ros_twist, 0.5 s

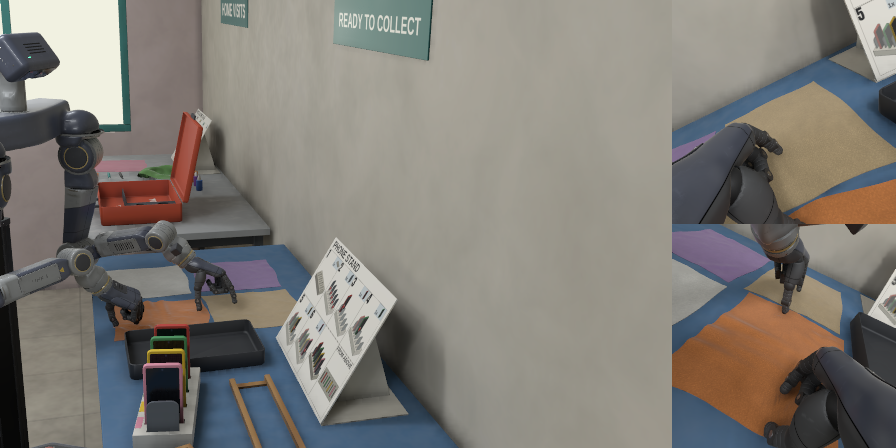R 304 4 17, -13 24 -96, 87 50 0, 22, tips 15 21 125, 15 71 125, 6 44 74, -10 40 66, -22 39 60. L 488 171 24, 25 -18 -95, -86 -49 -13, 56, tips 11 1 125, 15 -96 125, 6 -43 74, -10 -40 66, -22 -39 59. Base. Camera 1176 -1644 820, -19 94 -28, 98 21 4

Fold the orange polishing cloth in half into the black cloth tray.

right_twist: {linear: {x: 0.017, y: -0.001, z: 0.041}, angular: {x: 0.00, y: 0.00, z: 0.00}}
right_gripper: {position: 0.028}
right_thumb: {thumb_x: 0.000, thumb_y: -0.006, thumb_z: -0.001}
right_index: {index_x: 0.000, index_y: 0.010, index_z: 0.002}
right_middle: {middle_x: 0.000, middle_y: 0.000, middle_z: 0.000}
right_ring: {ring_x: 0.000, ring_y: 0.000, ring_z: 0.000}
right_little: {little_x: 0.000, little_y: 0.000, little_z: 0.000}
left_twist: {linear: {x: -0.061, y: -0.010, z: 0.029}, angular: {x: -0.02, y: 0.04, z: 0.01}}
left_gripper: {position: 0.037}
left_thumb: {thumb_x: 0.010, thumb_y: -0.025, thumb_z: 0.000}
left_index: {index_x: 0.000, index_y: 0.029, index_z: 0.000}
left_middle: {middle_x: 0.000, middle_y: 0.000, middle_z: 0.000}
left_ring: {ring_x: 0.000, ring_y: 0.000, ring_z: 0.000}
left_little: {little_x: 0.000, little_y: 0.000, little_z: 0.000}
cmd_vel: {linear: {x: 0.000, y: 0.000}, angular: {z: 0.000}}
